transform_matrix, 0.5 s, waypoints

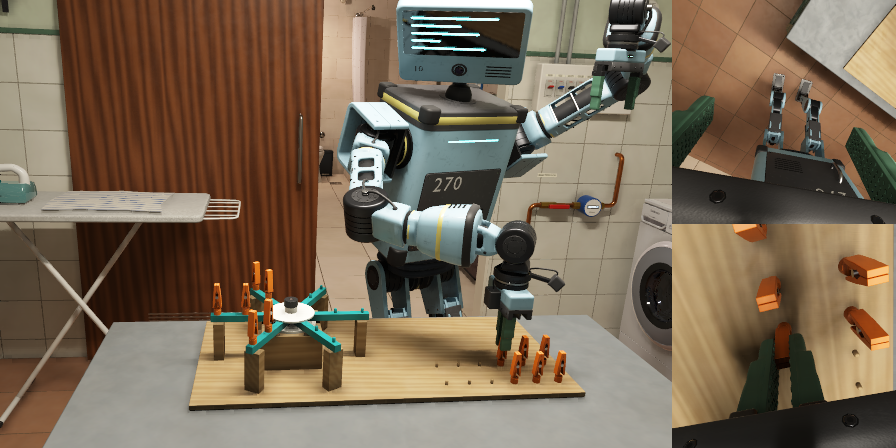R 547 -249 923, 0 0 -100, 93 -38 0, 11. L 404 154 1373, 0 0 -100, 0 -100 0, 110. Base. Camera 1293 -1052 1445, -84 47 -27, 47 88 4
right matrix: 0.377 0.926 -0.002 0.547 0.926 -0.377 0.004 -0.249 0.003 -0.003 -1.000 0.923; gripper: 0.011
left matrix: 1.000 0.002 0.001 0.404 0.002 -1.000 -0.002 0.154 0.001 0.002 -1.000 1.373; gripper: 0.110
base: 0.000 0.000 0.000

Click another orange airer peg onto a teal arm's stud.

right matrix: 0.321 0.947 0.000 0.532 0.947 -0.321 0.004 -0.267 0.004 -0.001 -1.000 0.964; gripper: 0.000
